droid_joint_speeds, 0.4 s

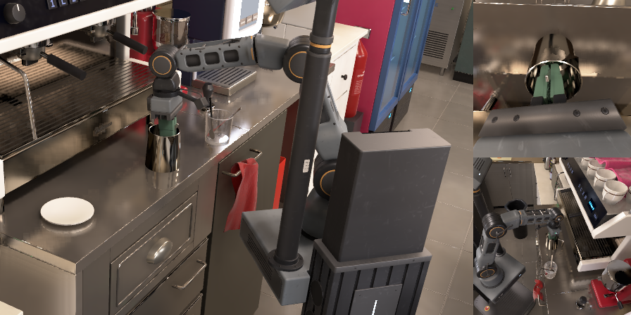R joints -63 17 88 0 80 6, 257 395 1109, -5 -8 -100, -84 54 0, 2. Torso joints 495. Camera -1262 806 1823, 83 -33 -44, -32 -94 10

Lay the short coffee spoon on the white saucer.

[-0.08, -0.27, -0.13, -0.02, 0.13, 0.09, 1.00, 0.000]
